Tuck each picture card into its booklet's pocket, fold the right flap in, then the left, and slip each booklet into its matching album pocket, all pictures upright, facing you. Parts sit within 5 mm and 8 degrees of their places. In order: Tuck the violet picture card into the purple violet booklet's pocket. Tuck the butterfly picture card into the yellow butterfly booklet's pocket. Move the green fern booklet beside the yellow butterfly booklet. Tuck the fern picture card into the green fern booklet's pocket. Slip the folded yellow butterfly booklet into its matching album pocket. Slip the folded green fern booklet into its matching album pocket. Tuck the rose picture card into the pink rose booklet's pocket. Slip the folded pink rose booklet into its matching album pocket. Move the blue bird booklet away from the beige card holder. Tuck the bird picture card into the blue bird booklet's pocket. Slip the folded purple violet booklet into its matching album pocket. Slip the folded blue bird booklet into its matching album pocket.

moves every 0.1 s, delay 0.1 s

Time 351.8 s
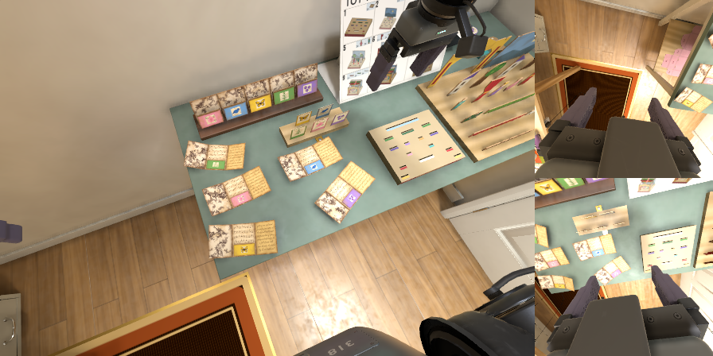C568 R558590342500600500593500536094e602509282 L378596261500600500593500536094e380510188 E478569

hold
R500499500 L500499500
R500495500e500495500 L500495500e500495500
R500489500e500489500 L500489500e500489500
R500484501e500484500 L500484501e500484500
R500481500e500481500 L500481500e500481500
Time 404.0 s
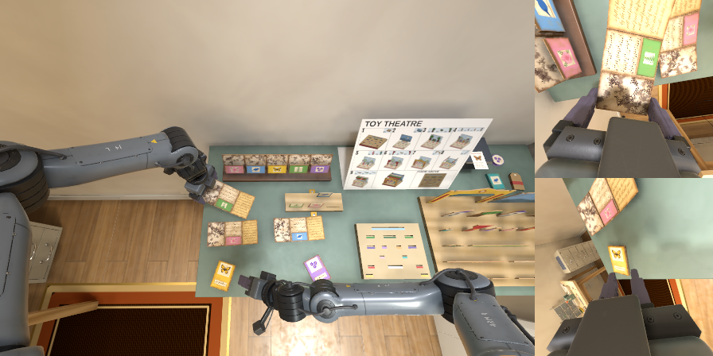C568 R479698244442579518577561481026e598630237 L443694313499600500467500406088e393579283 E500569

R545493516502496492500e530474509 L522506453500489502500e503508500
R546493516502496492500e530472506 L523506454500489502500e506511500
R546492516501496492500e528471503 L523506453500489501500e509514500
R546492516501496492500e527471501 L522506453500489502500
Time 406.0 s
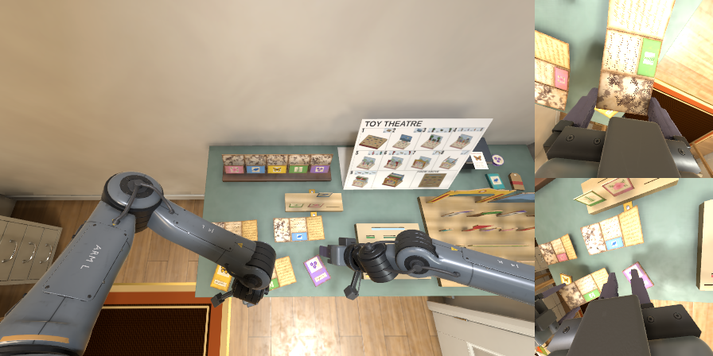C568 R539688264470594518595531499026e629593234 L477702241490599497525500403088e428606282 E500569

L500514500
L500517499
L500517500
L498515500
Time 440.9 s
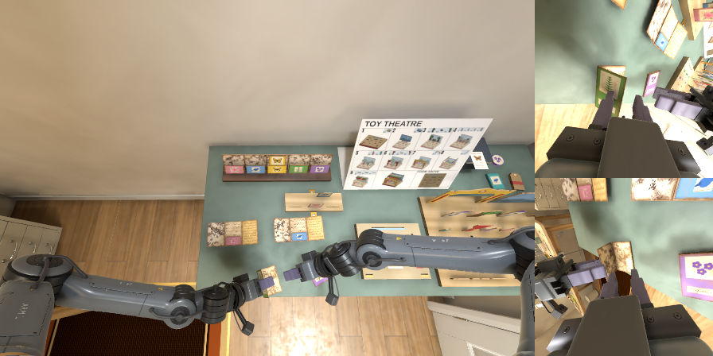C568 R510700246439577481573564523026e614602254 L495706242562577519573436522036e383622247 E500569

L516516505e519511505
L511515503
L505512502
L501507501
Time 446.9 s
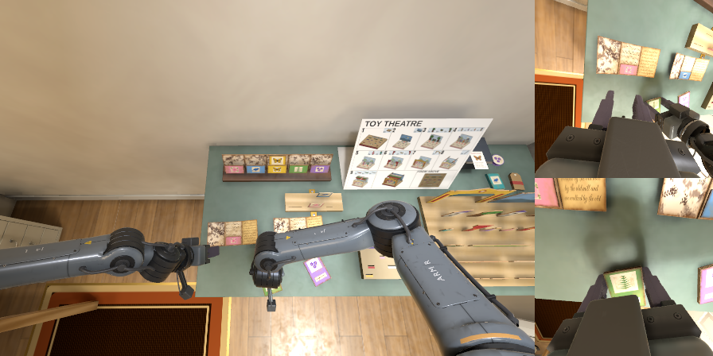C568 R493715250498600502596501529064e562618272 L449688265531594517595469499036e359587247 E500569

R516484546512502510500e545477510
R517484549513503511500e546473508
R516484549514503510500e542474504
R517485550514504508500e536476501
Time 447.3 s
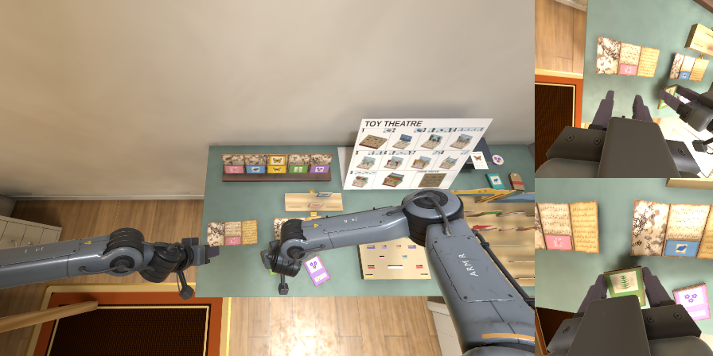C568 R500708270485597520596510526064e581607275 L449688265531594517595469499036e359587247 E500569

R517485550513505507500e529478500
R516484550513505505500e523480500
R516484550513506504500e518483500
R516484549513507503500e514485501
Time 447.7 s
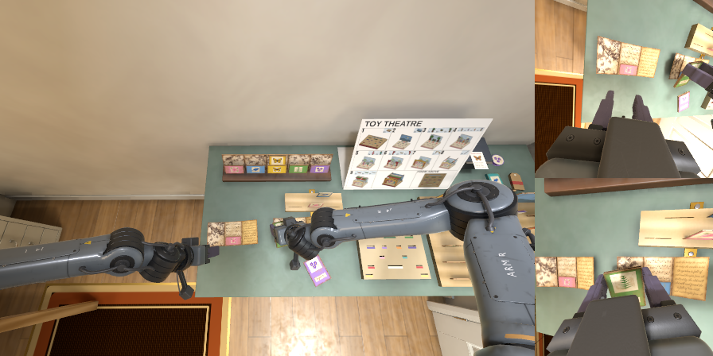C568 R507702292479589540597513522064e592599275 L449688265531594517595469499036e359587247 E500569

R517484550513507502500e509487501
R516485550513507501500e505489502
R516485550513507499500e500490504
R516484549513508497500e496492506
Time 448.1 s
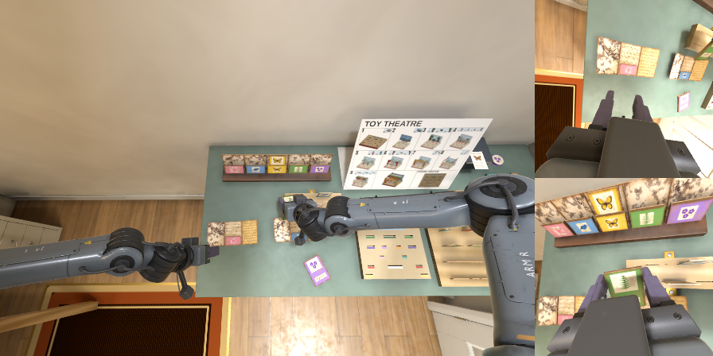C568 R515695314482579559598512514064e594594276 L449688265531594517595469499036e359587247 E500569

R516484548513508496500e493494507
R515485546513508495500e490497507
R513487540511507495500e490498506
R510490530508505496500
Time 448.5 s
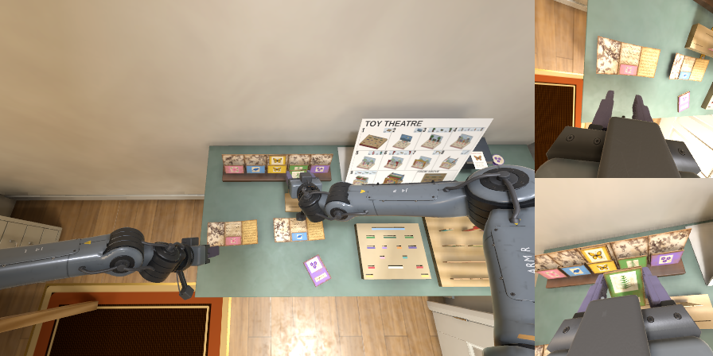C568 R521689332493568573600505505064e592592278 L449688265531594517595469499036e359587247 E500569

R506494518505503497500
R503498508
R500500502501500500500
hold
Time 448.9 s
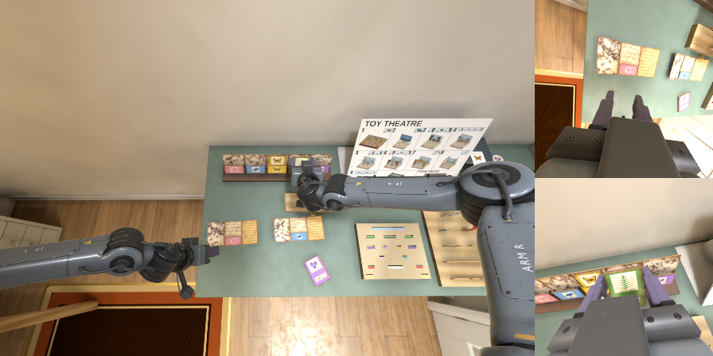C568 R524686342500562578600500500064e589591279 L449688265531594517595469499036e359587247 E500569

hold
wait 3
R500500499
hold
hold
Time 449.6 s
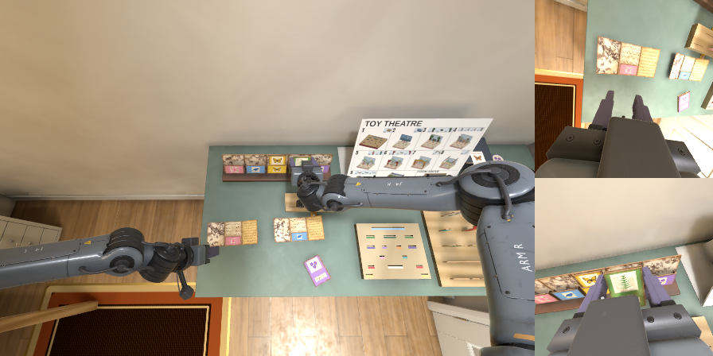C568 R524686341500562579600500500064e589591279 L449688265531594517595469499036e359587247 E500569

hold
R499496509508501500500
R499492519515501500500
R499490523518500500500
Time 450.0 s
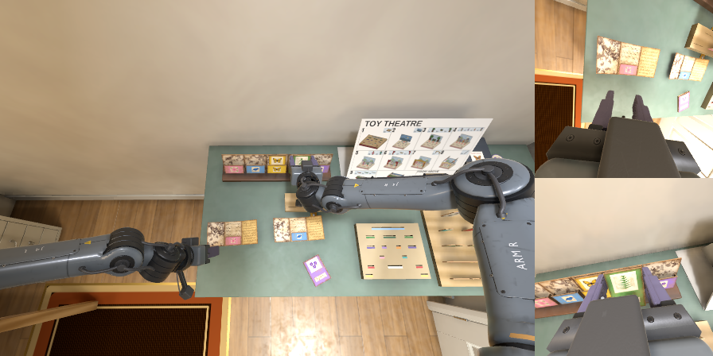C568 R524685344501555583600500499064e587591280 L449688265531594517595469499036e359587247 E500569

R500492523517500500500e470501510
R500500516513500500500e477510503
R500508508508500500500e484515498
R500512501e491516496
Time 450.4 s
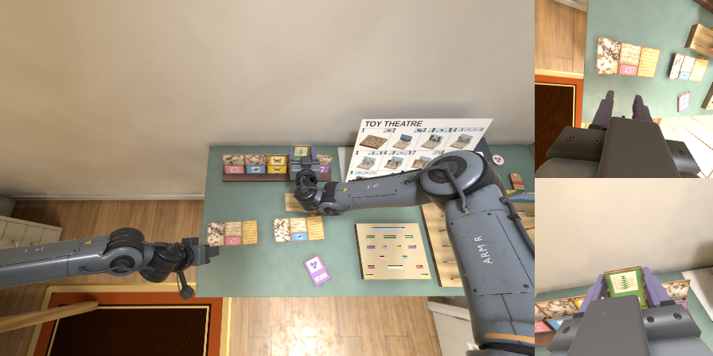C568 R524683352501536593600500499064e576592284 L449688265531594517595469499036e359587247 E500569

R500514497e498517493
R500517494e500520491
R500520492e498522490
R500521492e497522489
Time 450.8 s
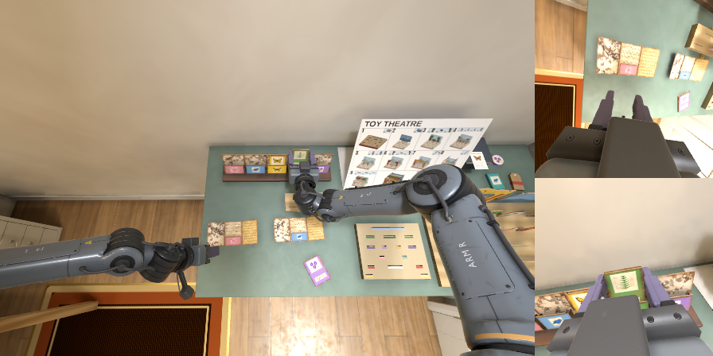C568 R524690351501535594600500499064e574600282 L449688265531594517595469499036e359587247 E500569

R500518494e498520489
R500510496e499512493
hold
hold
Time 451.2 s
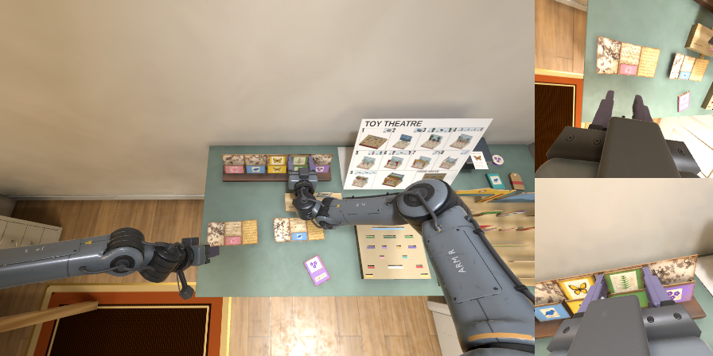C568 R524696349500534594600500499064e573608277 L449688265531594517595469499036e359587247 E500569

hold
R500500500500500500510
R500500500500500500508
hold
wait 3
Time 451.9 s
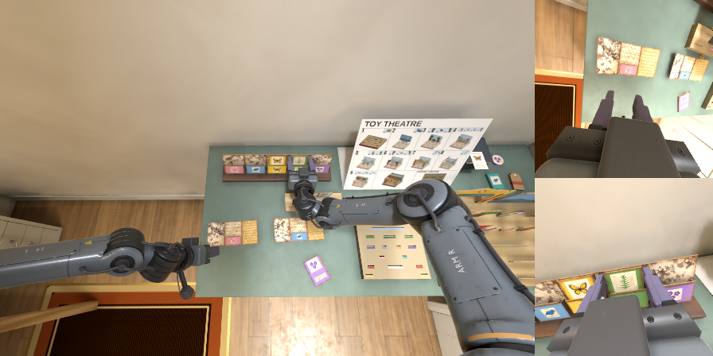C568 R524696349500535594600500499072e573608277 L449689265531594517595469499036e359587247 E500569

R500500499 L498500500
R500497489e504500499 L487500500
R501493478500500500488e507500499 L474500500
R504493468e511501496 L461500500
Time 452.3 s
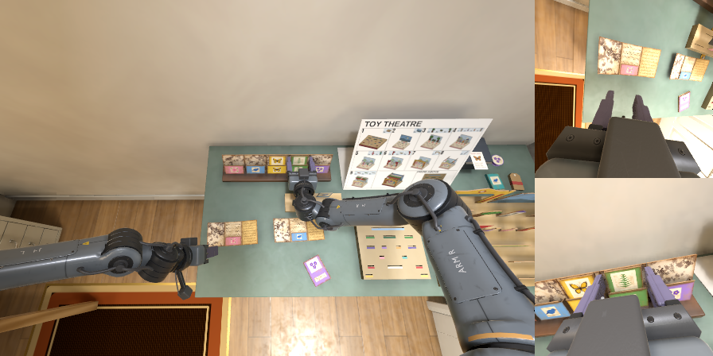C568 R524695345501535594600500499065e574607277 L445688265531594517595469500036e356584242 E500569

R509493463499500500500e512503495 L455500500500501500500
R514496457497500500500e514506491 L455500500
R516498453497500500500e514511487 L460500500
R516499452496500500500e515516482 L471500500
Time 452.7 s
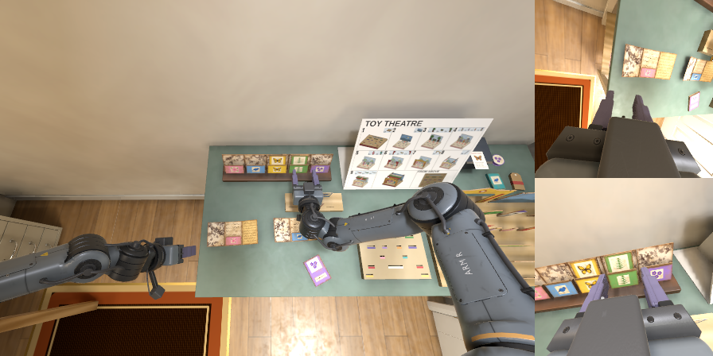C568 R528693328500538593600500500060e580610273 L426688266531594517595469499036e349576227 E500569

R515502452496500500500e525524470 L480500500
R516503455496500500500e536530454 L489500501
R516505456495500499500e538528447
R514505465496500499500e528519456
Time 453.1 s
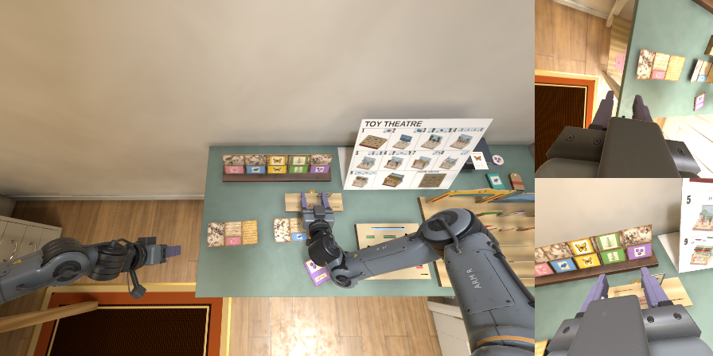C568 R534693310500544590600501500060e590618262 L419688266531594517595469499036e348574223 E500569

R510504475497500500500e517511470
R505502486e509506482
Re504504490
hold
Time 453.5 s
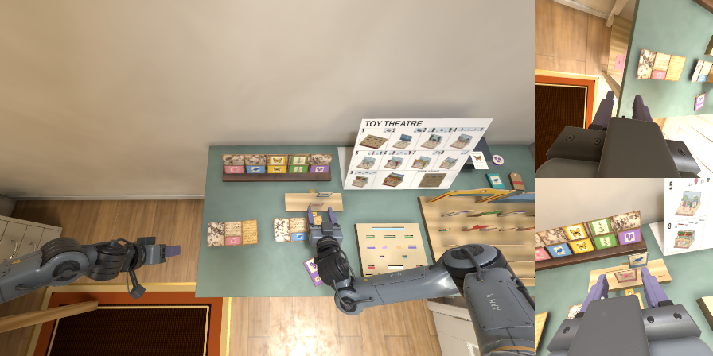C568 R538695298500548587600500500060e599623247 L419688266531594517595469499036e348574223 E500569

R500501500
hold
R500500500
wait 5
R500504509e502501496
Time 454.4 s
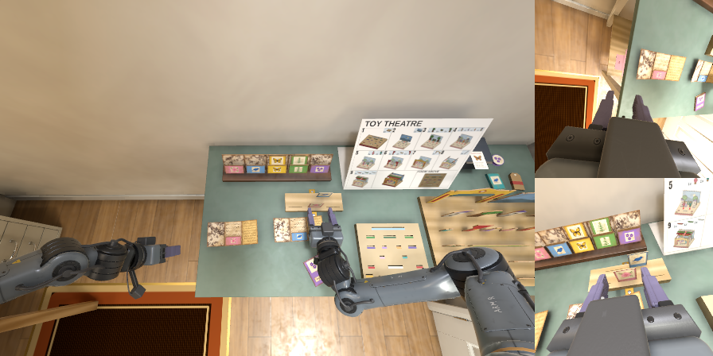C568 R538695298500548588600500500060e599623247 L419688266531594517595469499036e348574223 E500569

R500508517e503502494
R500509517e502502493 L500500500
R500508514e502503493
R500508512e500502496
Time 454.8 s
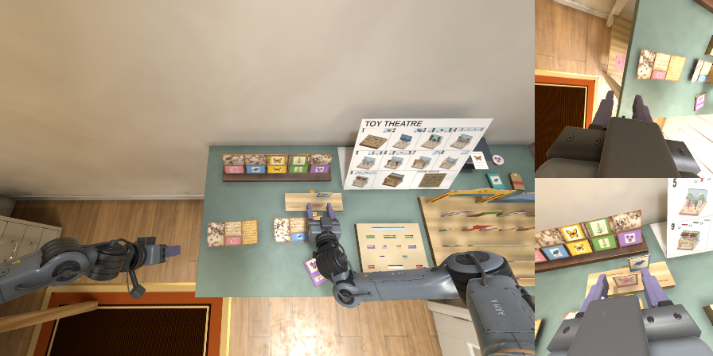C568 R538697304500548588600500500060e600624245 L419688266531594517595469499036e348574223 E500569

R500506511
R500503507
hold
hold
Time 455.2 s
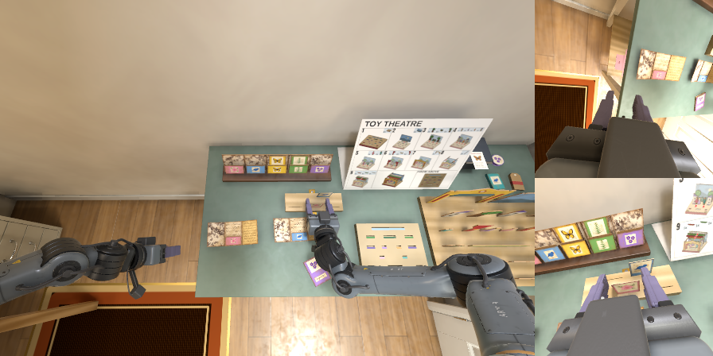C568 R538700308500548588600500500060e600625244 L419688266531594517595469499036e348574223 E500569

R500500500500500500488
hold
hold
hold
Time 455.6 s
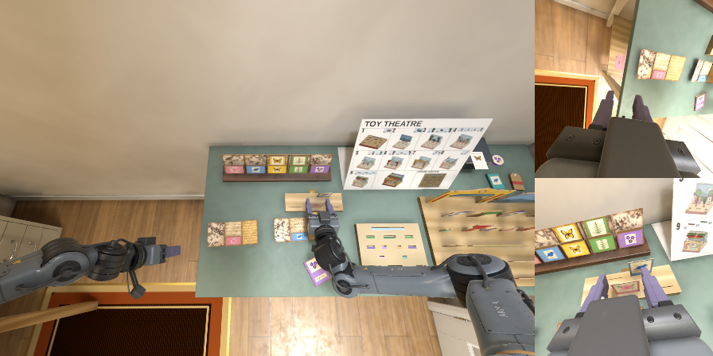C568 R538700308500548588600500500057e600625244 L419688266531594517595469499036e348574223 E500569

hold
hold
R500498500
R500489500
R500480500
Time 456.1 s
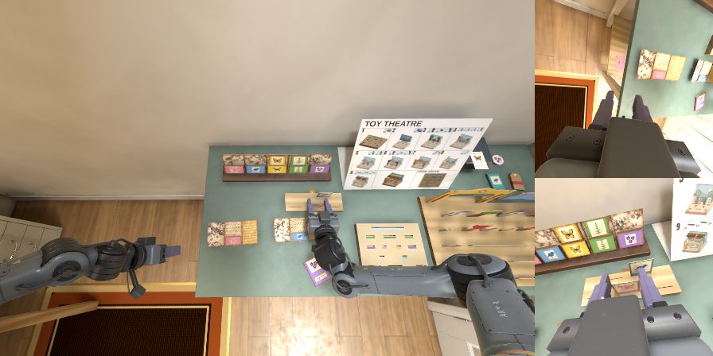C568 R538698308500548588600500500049e601624244 L419688266531594517595469499036e348574223 E500569

R500473500
R500470499
R500473500
R500480500e506498495
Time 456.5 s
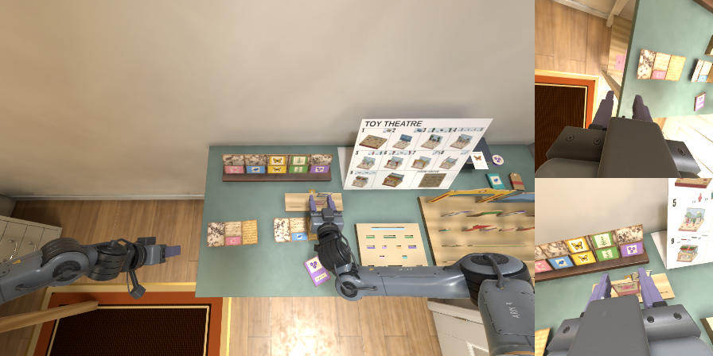C568 R538686308500549587600500500049e605620244 L419688266531594517595469499036e348574223 E500569

R500489500e503501494
hold
R500500501
hold
